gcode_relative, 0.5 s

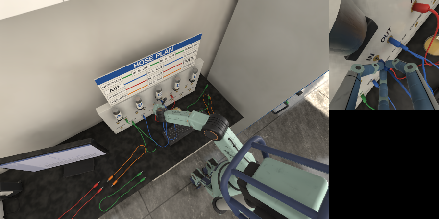R 672 192 174, 64 -18 -74, -76 -13 -63, 7, tips 0 -9 142, 13 4 144, -12 4 143. Base. Camera 163 454 1216, 39 -26 -89, -53 -85 1

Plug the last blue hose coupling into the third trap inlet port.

G91 G1 X10.0 Y0.0 Z-1.2 A0.0 B0.0 C0.0 S0.0
M100 (index) 0.1 1.1 -0.7
M100 (middle) 0.6 1.7 -0.3
